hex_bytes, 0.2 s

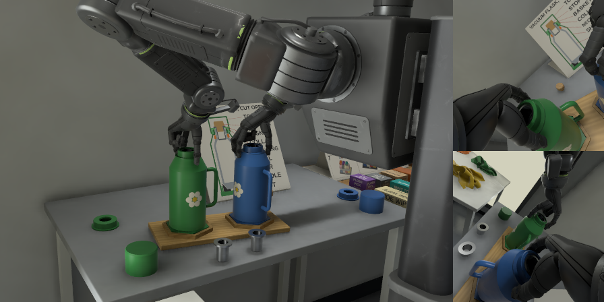R 78 298 1116, 2 100 0, -98 2 -22, 64, tips 11 3 104, 20 79 105, 5 80 105, -8 34 53, -18 33 48. L -82 297 1056, 0 100 -1, 54 -1 -84, 64, tips 13 -2 105, 20 -78 106, 5 -78 105, -8 -34 52, -18 -33 47. Base. Camera 501, 1 26 97, 100 -3 0

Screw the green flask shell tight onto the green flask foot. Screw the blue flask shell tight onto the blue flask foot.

7FC8007FC7EF800C7C6528008008008008008008008008008008008008008008007FD8068067FA7FDC8E664800800800800800800800800800800800800800800800800800800
